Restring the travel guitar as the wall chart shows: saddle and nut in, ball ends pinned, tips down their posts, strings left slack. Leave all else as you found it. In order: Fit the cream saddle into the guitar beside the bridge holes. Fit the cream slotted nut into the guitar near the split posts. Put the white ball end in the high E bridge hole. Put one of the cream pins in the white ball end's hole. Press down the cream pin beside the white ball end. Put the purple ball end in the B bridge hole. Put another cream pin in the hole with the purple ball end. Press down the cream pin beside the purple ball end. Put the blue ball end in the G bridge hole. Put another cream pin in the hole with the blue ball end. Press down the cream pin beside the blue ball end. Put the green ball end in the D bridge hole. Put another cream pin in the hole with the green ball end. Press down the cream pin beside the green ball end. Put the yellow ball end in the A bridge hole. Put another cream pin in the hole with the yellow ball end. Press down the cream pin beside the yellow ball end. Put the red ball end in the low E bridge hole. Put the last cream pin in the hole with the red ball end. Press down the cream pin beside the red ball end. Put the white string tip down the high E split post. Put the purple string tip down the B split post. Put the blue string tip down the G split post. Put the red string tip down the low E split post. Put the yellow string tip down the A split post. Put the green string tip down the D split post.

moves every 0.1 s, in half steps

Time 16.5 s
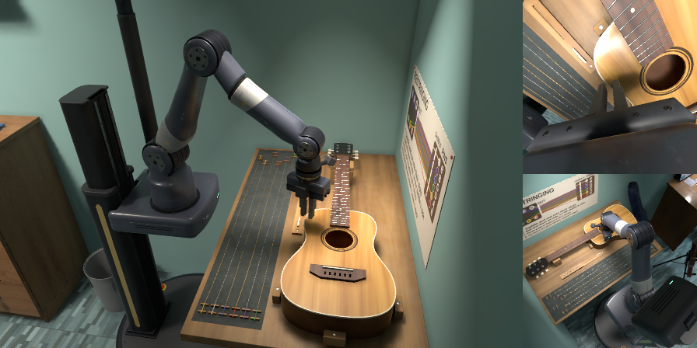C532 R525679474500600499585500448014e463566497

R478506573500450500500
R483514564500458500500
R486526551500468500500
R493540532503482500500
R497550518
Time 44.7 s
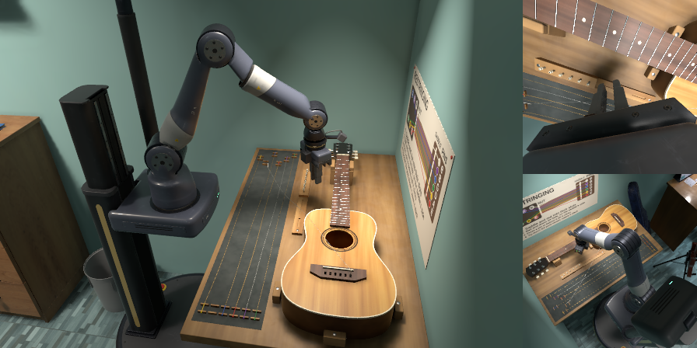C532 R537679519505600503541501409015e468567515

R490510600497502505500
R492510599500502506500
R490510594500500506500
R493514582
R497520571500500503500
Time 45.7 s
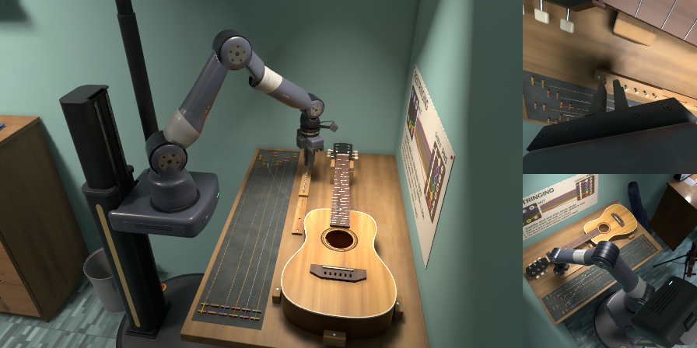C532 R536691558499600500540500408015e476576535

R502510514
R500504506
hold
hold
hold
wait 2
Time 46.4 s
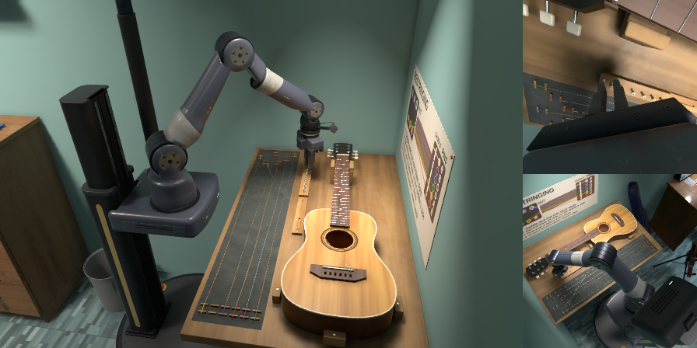C532 R536692560500600501540501408015e477577536

R499498496
hold
hold
hold
R496502498
R496508498500500500497
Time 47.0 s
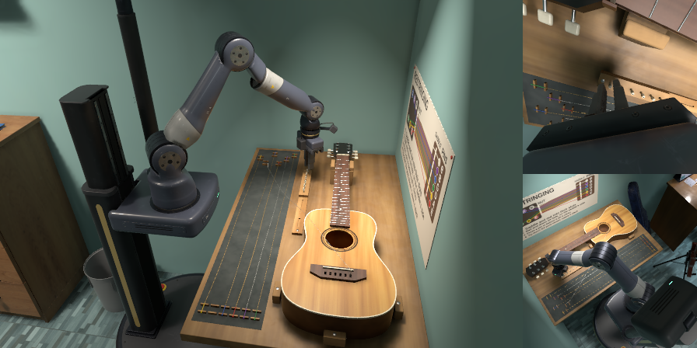C532 R536693560500600501540501408015e477577536

R496512498
R497514500
R497510500
R497506500
hold
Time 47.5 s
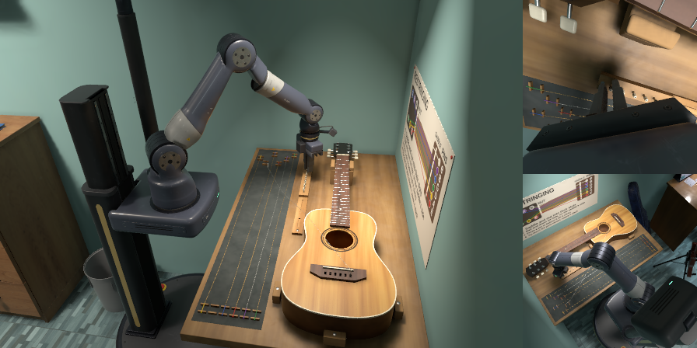C532 R536696560499600500540501408012e479579537

R497500497
R497498497500500500488
hold
R499498498
hold
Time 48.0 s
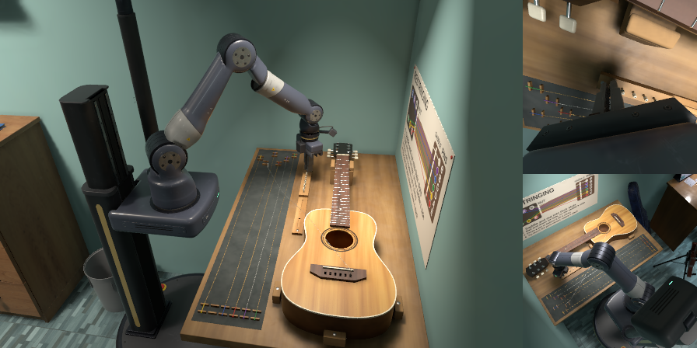C532 R536696560499600500540501408006e479579537

hold
hold
R499490498
R497478497
R498458491
R499444483
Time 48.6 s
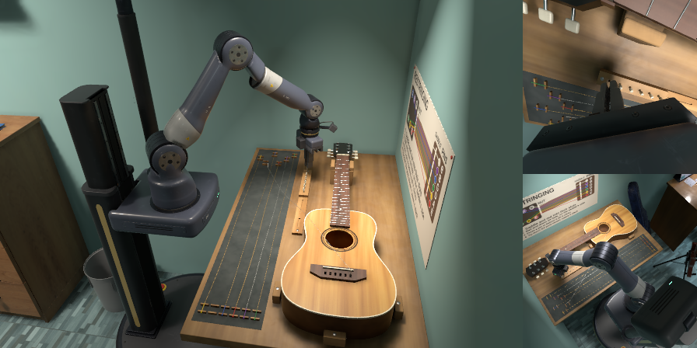C532 R536690559500600500540501408006e476577535

R498432463
R499430443
R501436426
R501446418
R504462408
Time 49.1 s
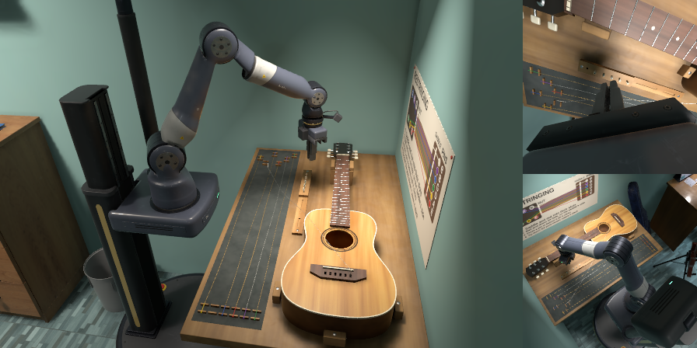C532 R536674544500600501540501409006e468568525

R506478398
R509488396
R509492396
R509494396499500498500
R509492393
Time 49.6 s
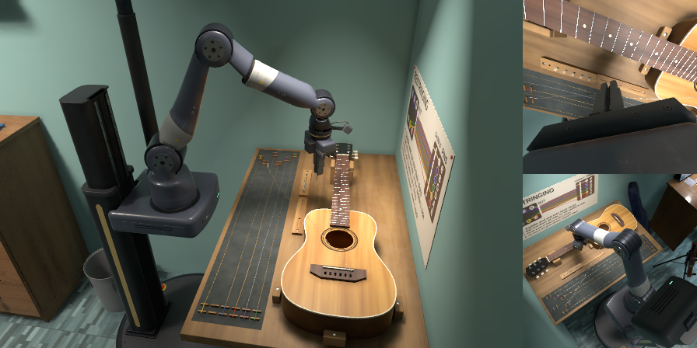C532 R539670512500600501540501408005e467567514

R509492396
R509494396
R509494396
R509492396
R508492394
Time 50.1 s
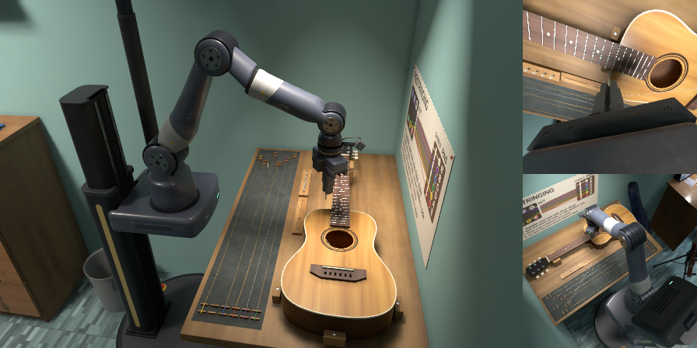C532 R542669483500600501540501409005e469569502

R509492396
R510492397
R509494396
R508494394
R509492396
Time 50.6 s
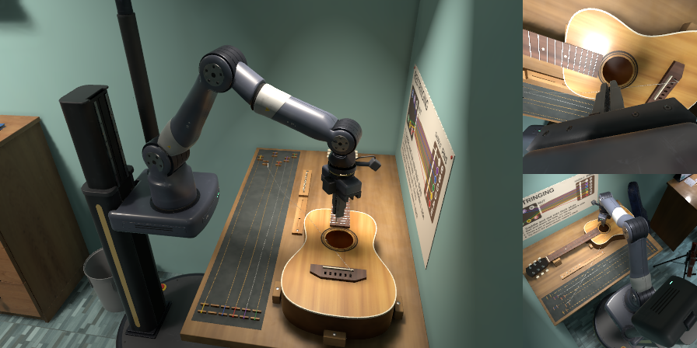C532 R545667454500600501540501408005e473575489

R509492396
R509494396
R506500398
R503506398
R502514409
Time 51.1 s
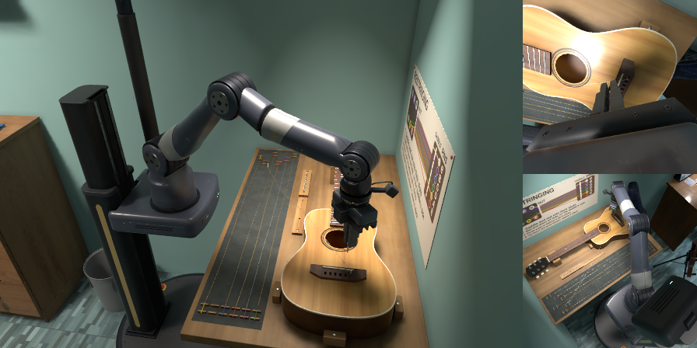C532 R547667426500600501540501408006e479587474

R501520423
R500526453
R499530477
R499524493
R499514498
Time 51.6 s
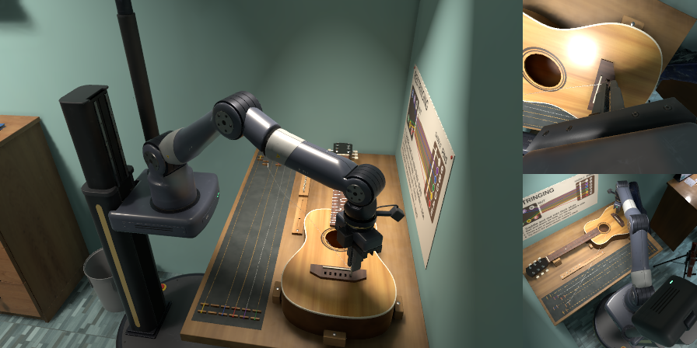C532 R547674416500600501540501408006e482596467

R497506503
hold
hold
R498498501
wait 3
R498498504
hold
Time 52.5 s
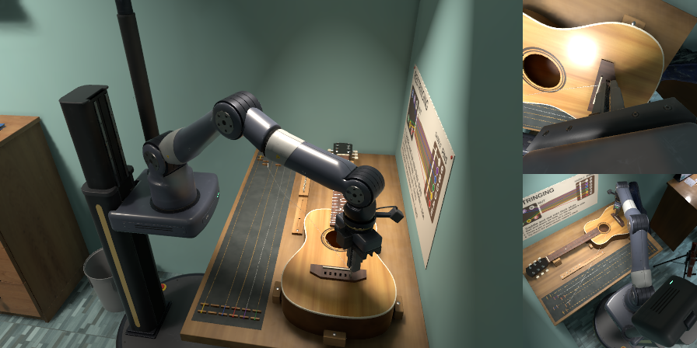C532 R547675417500600501540501408006e482596467

hold
hold
R498500501
R498502501
R498504501500500503500
R498504501
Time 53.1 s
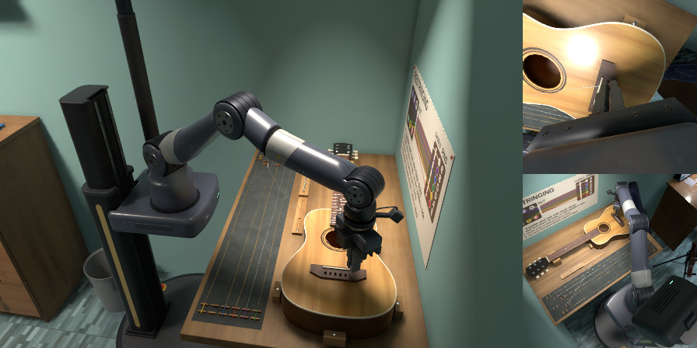C532 R547676417499600500540501408006e482596467

R498506501
R497506503
R498508501
R498508501
R498508501
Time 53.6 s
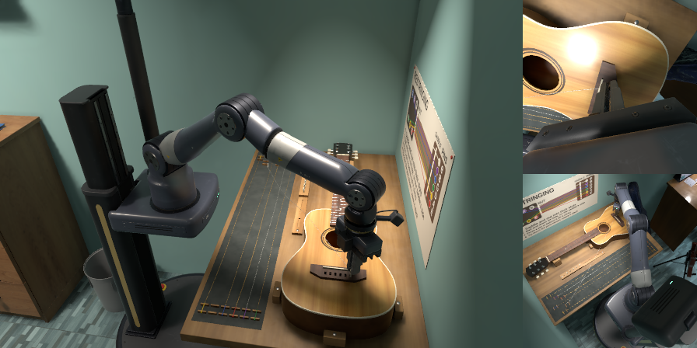C532 R547678417498600501540501408006e483597467

R498508501
R498510501
R497510500
hold
hold
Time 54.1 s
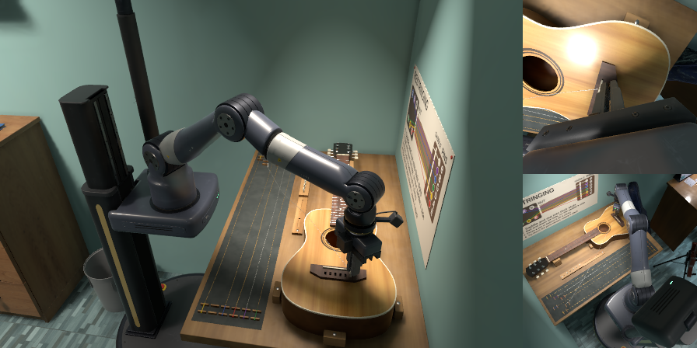C532 R547679417499600500540501408006e483598467

R500500500
hold
hold
hold
R498498501500500500500
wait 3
R498498501500500500510
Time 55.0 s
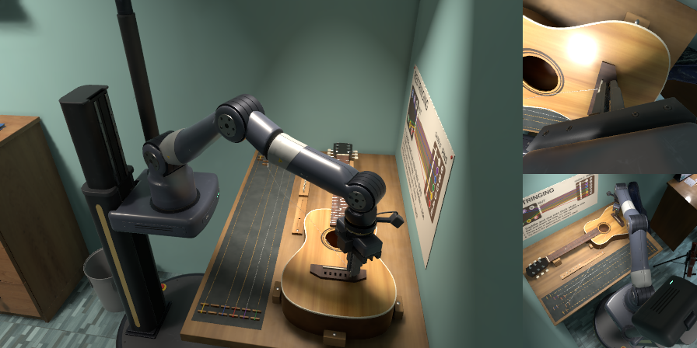C532 R547679417498600501540501408006e483598467

R498498501500500500504
hold
R497498500
R497496500
R496490498499494498500
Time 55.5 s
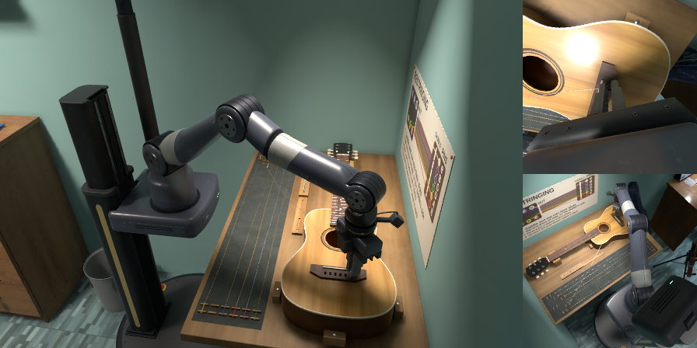C532 R547679417498600501540502408010e483598467

R494482500499484498500
R492484499502468499500
R490492498502452499500
R491498495500444497500
R490496498500442497500
